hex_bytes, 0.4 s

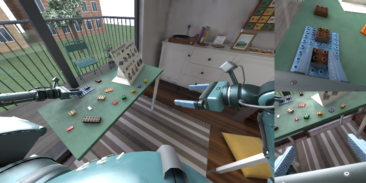R 199 259 271, -54 56 63, 73 -5 68, 110. L -445 458 518, 49 50 71, 83 0 -56, 31. Base. Camera 486, 0 67 75, 100 0 0

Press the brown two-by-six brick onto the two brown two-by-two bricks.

80080080080080080000080D8087E8800800800968800800800
